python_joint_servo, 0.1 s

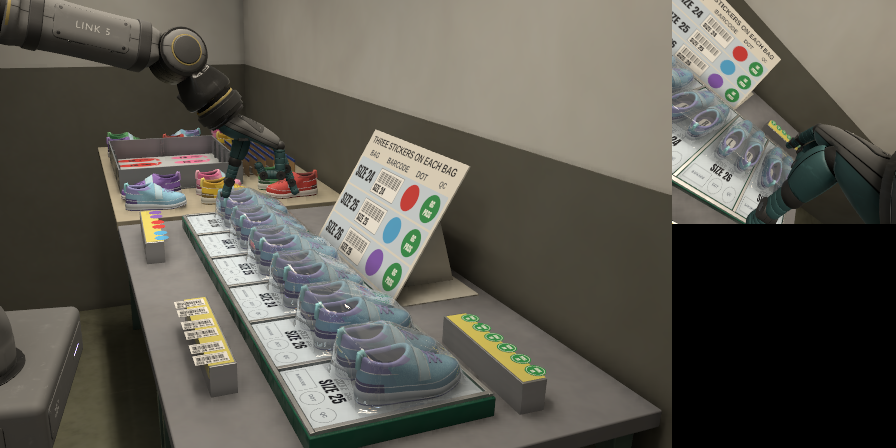R joints -21 -9 -2 114 -18 41 29, 451 114 259, 0 0 -100, 100 0 0, 61, tips 13 -11 103, 13 89 104, 5 37 63. Torso joints 538. Base. Camera 359 -824 505, 20 93 -30, 98 -21 1
arm.servo_j([-0.367, -0.157, -0.034, 1.982, -0.310, 0.720, 0.502])
arm.gripper.move(0.061)
arm.move_thumb(0.013, -0.011, 0.103)
arm.move_index(0.013, 0.089, 0.104)
arm.move_middle(0.005, 0.037, 0.063)
torso.move(0.538)
base.move(0.000, 0.000, 0.000)

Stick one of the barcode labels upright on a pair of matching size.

arm.servo_j([-0.367, -0.156, -0.036, 1.982, -0.308, 0.719, 0.500])
arm.gripper.move(0.060)
arm.move_thumb(0.013, -0.010, 0.103)
base.move(0.006, -0.026, 0.072)
